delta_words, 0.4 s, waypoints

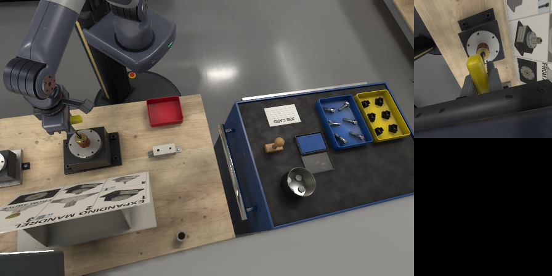R -286 696 302, 0 100 1, 21 1 -98, 17. Base. Camera 936, 13 92 38, 99 -14 0

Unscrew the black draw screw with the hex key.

R right 3 tipnear 1 close 17 B500500500
